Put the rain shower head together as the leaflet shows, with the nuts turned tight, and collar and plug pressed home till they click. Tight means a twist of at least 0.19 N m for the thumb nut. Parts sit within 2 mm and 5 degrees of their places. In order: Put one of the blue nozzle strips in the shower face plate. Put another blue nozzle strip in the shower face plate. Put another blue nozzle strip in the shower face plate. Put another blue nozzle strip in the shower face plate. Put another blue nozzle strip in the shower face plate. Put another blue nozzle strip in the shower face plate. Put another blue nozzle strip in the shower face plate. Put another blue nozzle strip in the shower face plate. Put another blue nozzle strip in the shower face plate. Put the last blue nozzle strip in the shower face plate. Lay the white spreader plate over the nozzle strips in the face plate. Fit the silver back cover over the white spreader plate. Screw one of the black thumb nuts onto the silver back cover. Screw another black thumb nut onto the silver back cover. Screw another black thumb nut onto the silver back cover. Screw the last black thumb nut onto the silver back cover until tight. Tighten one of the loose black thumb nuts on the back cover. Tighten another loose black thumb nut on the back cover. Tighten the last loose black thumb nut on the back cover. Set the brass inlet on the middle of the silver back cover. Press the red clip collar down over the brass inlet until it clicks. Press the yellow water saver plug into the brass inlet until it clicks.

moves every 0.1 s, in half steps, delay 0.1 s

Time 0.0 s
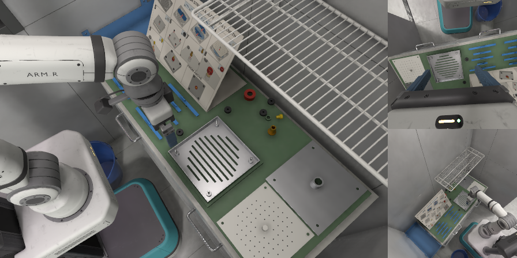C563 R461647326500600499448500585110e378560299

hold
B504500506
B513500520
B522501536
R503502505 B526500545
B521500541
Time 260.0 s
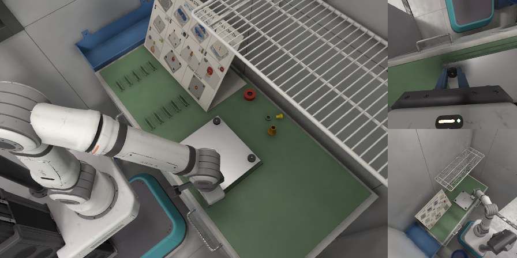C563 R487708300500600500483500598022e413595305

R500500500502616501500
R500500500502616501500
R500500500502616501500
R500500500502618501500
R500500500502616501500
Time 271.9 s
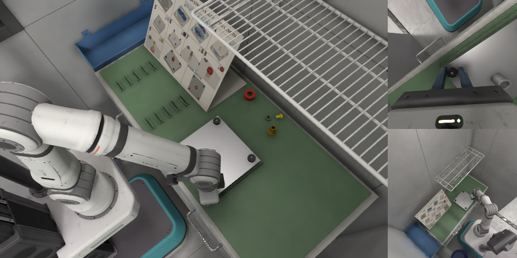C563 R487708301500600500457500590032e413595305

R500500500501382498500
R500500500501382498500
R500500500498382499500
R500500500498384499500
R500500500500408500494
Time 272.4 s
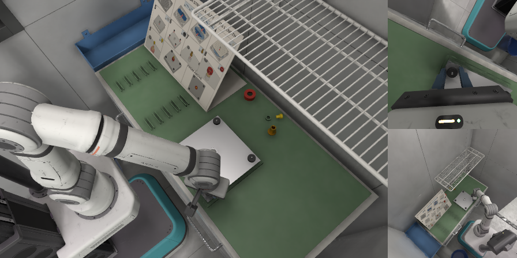C563 R487708301500600500400500506032e413595305

R501500498500454500500
hold
hold
R498498499500500500494
hold
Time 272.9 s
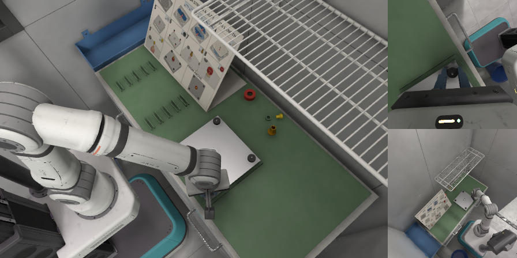C563 R487708300500600500401500485022e413595305

R500498500500500500494
hold
R500498500500526500500
R500498500500574500500
R500498500500610500500
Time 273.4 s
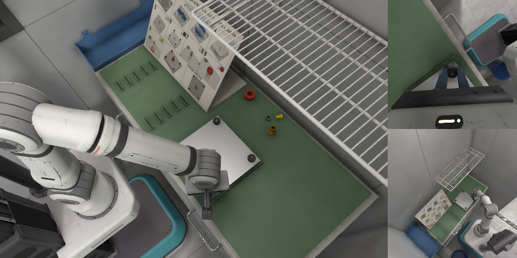C563 R487708300500600500402500519022e413595305

R500498500500622500500
R500498500500622500500
R500498500500622500500
R500498500500624500500
R500498500500624500500
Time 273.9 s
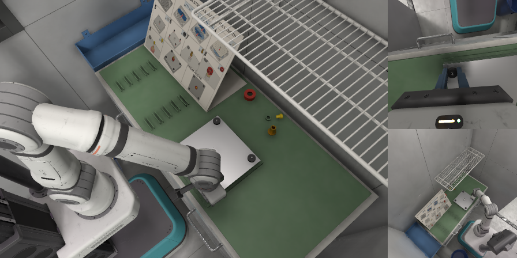C563 R487708300500600500464500593022e413595305

R500498500500622500500
R500498500500622500500
R500498500500624500500
R500498500500624500500
R500498500500622500500
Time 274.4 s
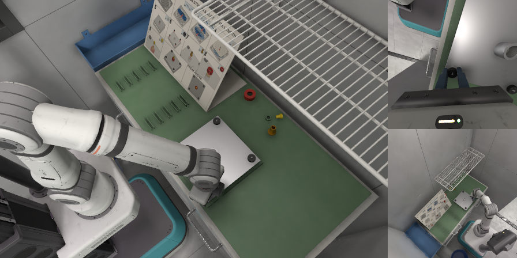C563 R487708301500600500568501573022e413595305

R500498500500622500500
R500498500500624500500
R500498500500624500500
R500498500500598500500
R500500500501552498500
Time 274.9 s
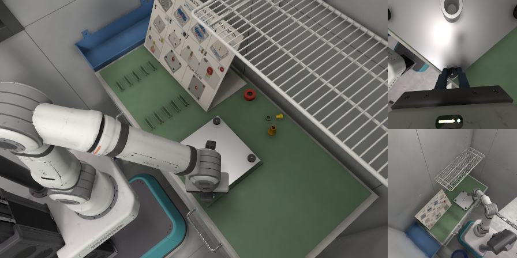C563 R487708301499600500598500478024e413595305

R500500500501516498494
hold
hold
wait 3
R500500500500500500510
R500500500500500500509
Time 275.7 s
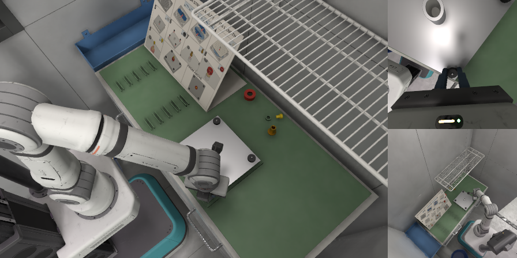C563 R487708301500600500596500472032e413595305

hold
hold
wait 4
R500482500
R505466504
R529464528500494500500
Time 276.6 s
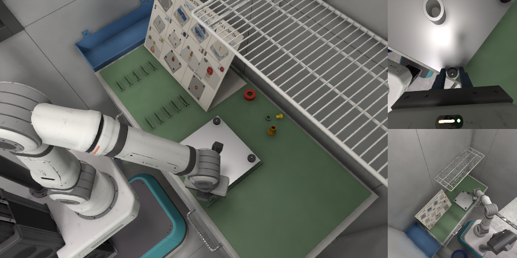C563 R487706301500600500596500472032e411594305

R556476554499488502500
R575488573499484502500
R581496576502482501500
R580500578503482499500
R582502579501482498500
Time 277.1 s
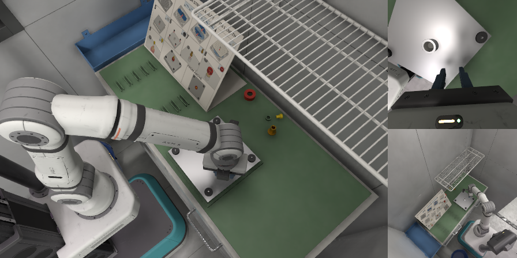C563 R506701318500600500599500485032e425599310

R582502579500482500500
R582502579500482500500
R582502577503482499500
R582500579503482499500
R581500576501484498500
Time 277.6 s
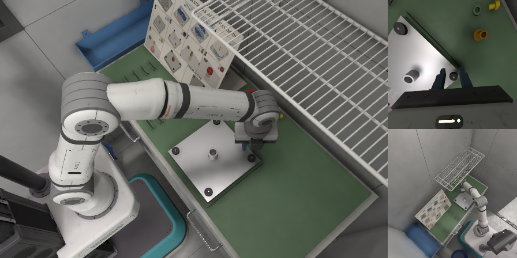C563 R525701337499600500600501500032e444609319

R575502573501484498500
R556500554500488500500
R537500535500492500500
R518498516501496498500
hold
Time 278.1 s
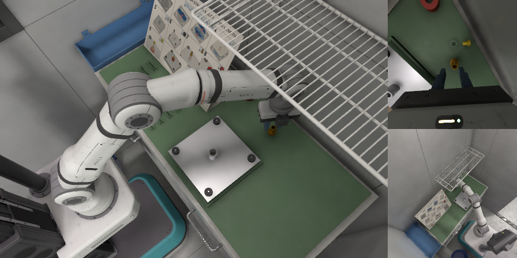C563 R541701351500600499599501511032e455620326

R500498500
hold
R500502500
R501512498
R501524498
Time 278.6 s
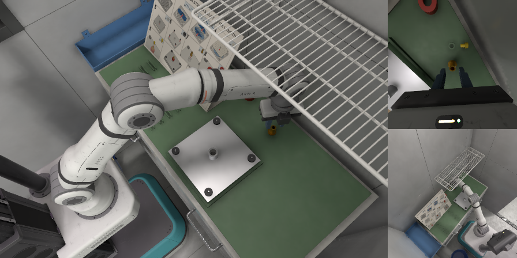C563 R541701351500600500599500511032e455620326

R501534498
R499536497
R499534497
R500526500
hold
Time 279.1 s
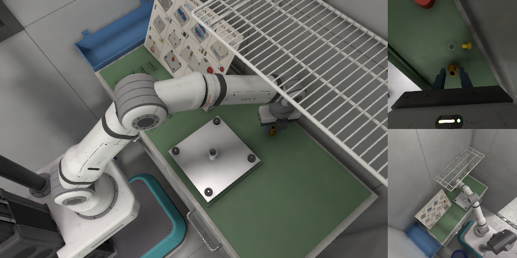C563 R541710351500600500599500511032e457622327

hold
R498500499500500500468
hold
R500500500
hold
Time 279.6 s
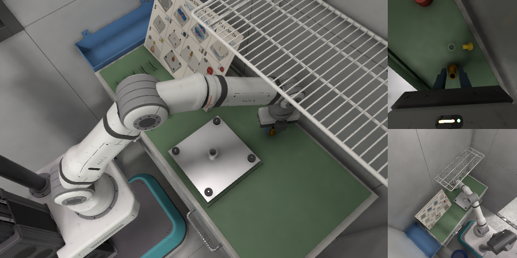C563 R541711351500600500599500511020e457622327

hold
hold
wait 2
R498484499
R493470496
R468460483
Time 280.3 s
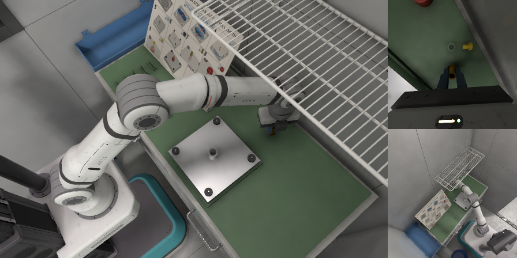C563 R540708351500600500599500511016e456621326

R439462468500502500500
R420462460500504500500
R413466455
R410470454499504502500
R408470454499504502500
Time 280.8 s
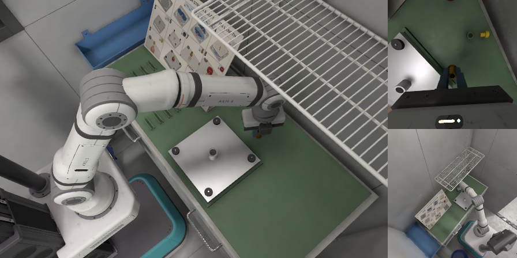C563 R521700341500600500600500509016e438606319

R410470454499504502500
R410474454499504502500
R412482455500504500500
R417492459500504500500
R436500469
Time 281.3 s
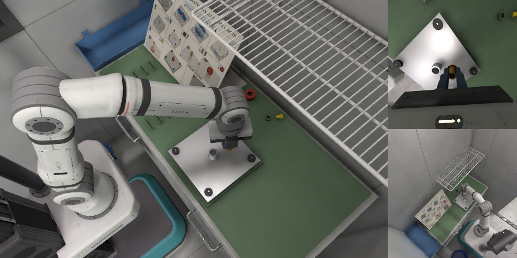C563 R499695330501600500600499506016e416596312

R460502481
R480500489
hold
hold
hold
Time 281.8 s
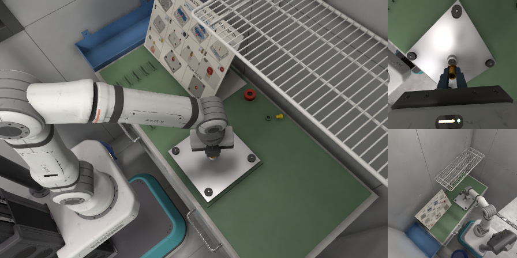C563 R491695326500600500600500505016e411594311

R501500511
R500504519
R498508518
R498512512
R499512504
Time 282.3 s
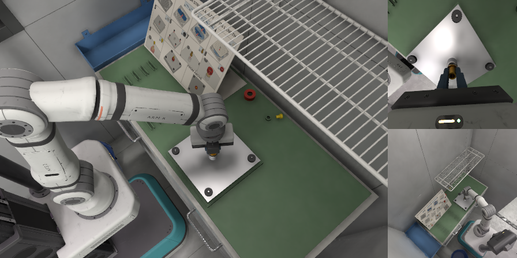C563 R491696329500600500600500505016e412595312

R499512502
R500506500
hold
hold
R500504500
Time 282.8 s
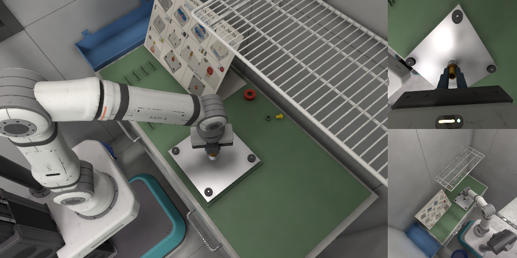C563 R491698330500600500600500505016e413595312

R500508500
R500508500
hold
hold
R500500500500500500518
hold
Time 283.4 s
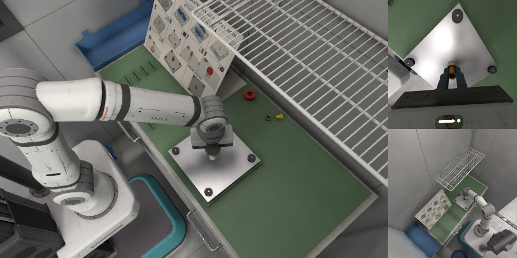C563 R491699330500600500600500505016e413595312

hold
hold
hold
hold
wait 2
R500484500
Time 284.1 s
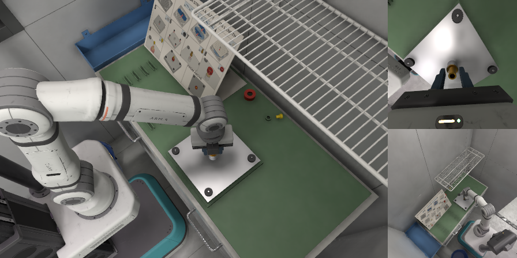C563 R491699330500600500600500505034e413595312

R503466505502500501522
R514454528506502500500
R531456554512502502500
R546474580516500501500
R554498593521500500500
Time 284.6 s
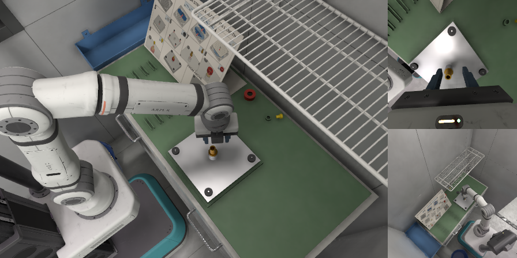C563 R497690340500600508600500504056e415596314

R555516597523502501500
R555526597525502502500
R555530597523500501500
R557532598523500499500
R557532598523502499500
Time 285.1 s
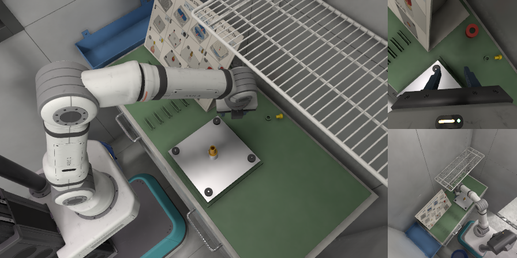C563 R512696365499596527600501504056e433603322

R555530596523502499500
R554530593523502499500
R550528587523502499500
R539522567517502499500
R526514544511502499500
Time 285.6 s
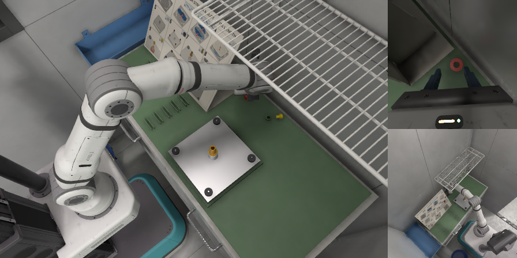C563 R526703389499589545600500502056e447614330

R512506521506500500500
hold
R500500500
hold
R500502500
R498512499
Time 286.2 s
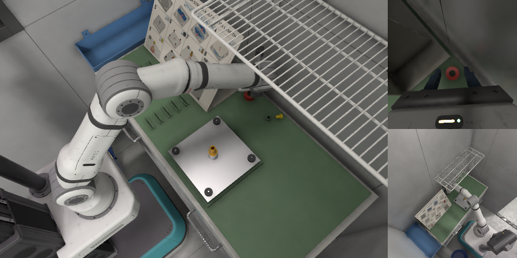C563 R526704391499588547600500502056e449616331

R497524497
R497534497
R499536497
R498532499
R498526499
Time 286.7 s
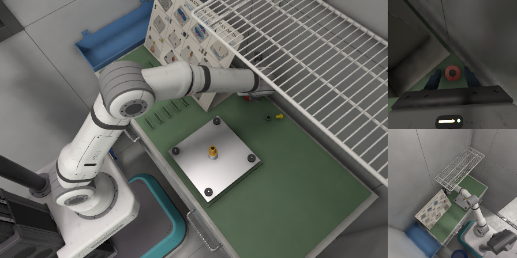C563 R526711391499588547600500502056e451618332

R500514500
hold
hold
R498498499500500500460
R500500500500500500460
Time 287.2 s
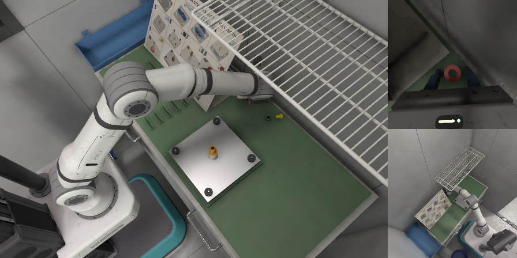C563 R526714391499588547600500502056e452618332

R500500500500500500460
R500500500500500500460
R498498499500500500460
hold
R500500500
hold
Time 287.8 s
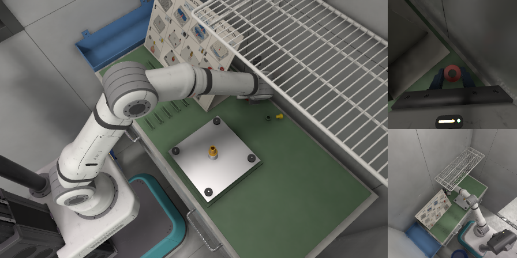C563 R526714391499588547600500502040e452618332

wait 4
R499488497
R497478491
R490478467
R481488441
R475494429
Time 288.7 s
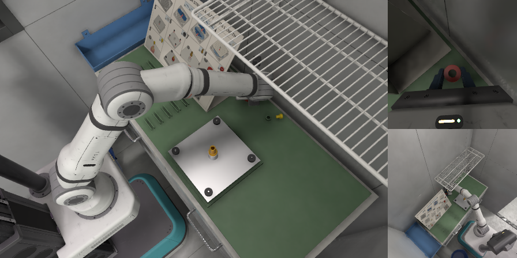C563 R524710384499588547600500502040e448615329

R475498433
R483508455
R491516474
R497518491
R499516497
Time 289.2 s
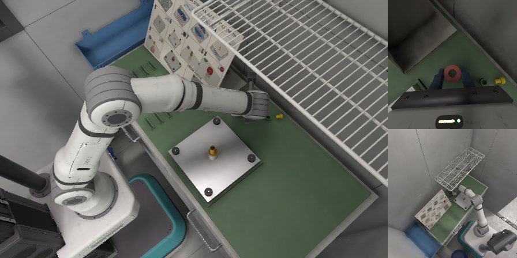C563 R520713374499588547600500502040e446612324

R500510500
hold
hold
R500500500500500500516
hold
hold
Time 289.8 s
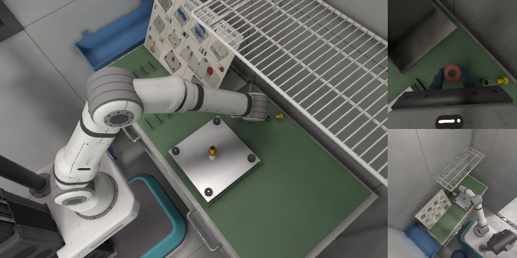C563 R520714374499588547600500502044e447612324

hold
hold
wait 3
R500488500
R500474500498496499500
R496466499490476497500
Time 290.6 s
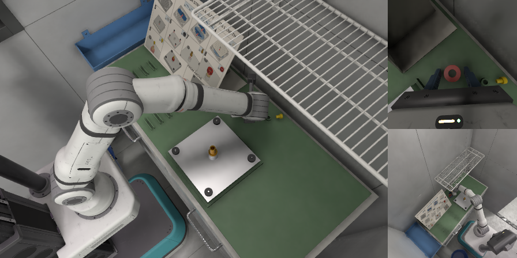C563 R520710374498589546600500505056e446611324

R494468500482452496500
R494480498475428492500
R497490497470414488500
R497494495470408482500
R501494496473408479500
